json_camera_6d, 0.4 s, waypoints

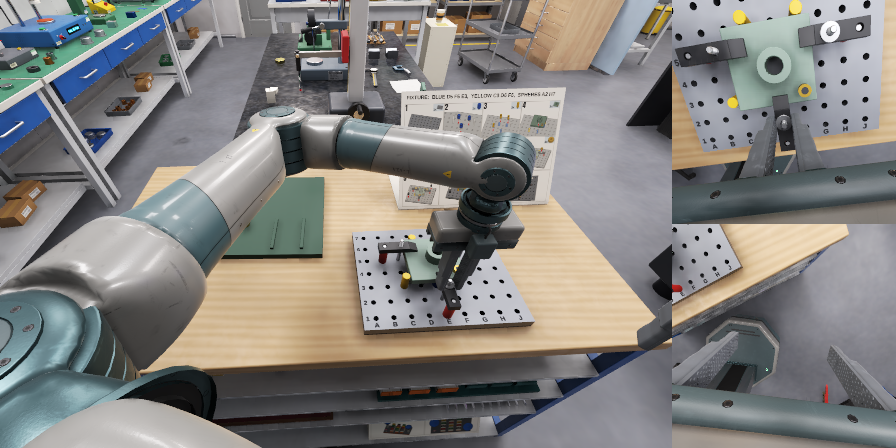R 429 158 336, 0 71 71, 86 36 -36, 128. L 215 109 581, 0 71 71, 100 -4 3, 22. Base. Head 31 45. Camera 574, 0 -71 -71
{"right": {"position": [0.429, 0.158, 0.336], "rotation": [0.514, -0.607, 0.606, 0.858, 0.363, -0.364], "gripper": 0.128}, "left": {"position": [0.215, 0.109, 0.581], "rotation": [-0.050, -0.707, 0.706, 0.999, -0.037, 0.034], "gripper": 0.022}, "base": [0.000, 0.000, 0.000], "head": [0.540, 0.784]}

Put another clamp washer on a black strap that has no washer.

{"right": {"position": [0.429, 0.158, 0.336], "rotation": [0.514, -0.607, 0.606, 0.858, 0.362, -0.365], "gripper": 0.128}, "left": {"position": [0.215, 0.109, 0.582], "rotation": [-0.050, -0.707, 0.705, 0.999, -0.037, 0.034], "gripper": 0.037}, "base": [0.000, 0.000, 0.000], "head": [0.539, 0.784]}
